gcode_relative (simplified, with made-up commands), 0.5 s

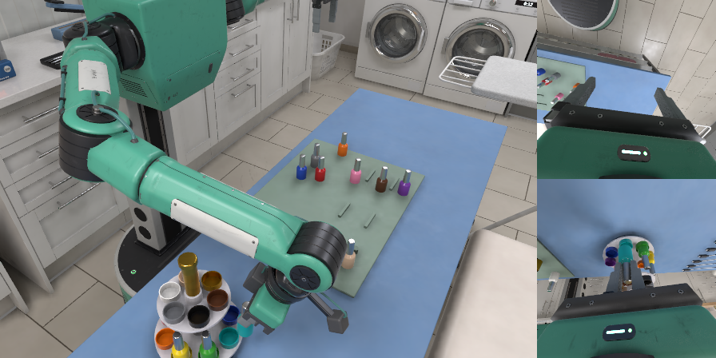R 648 -494 127, -47 -8 -88, 17 -99 0, 15. L 338 422 310, 1 0 -100, 0 100 0, 110. Base. Camera 881 -823 721, -41 68 -61, 85 52 1

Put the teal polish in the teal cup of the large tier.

T1 G91 G1 X-22.7 Y-4.7 Z-34.7 A-1.3 B5.2 C-0.1 S0.3
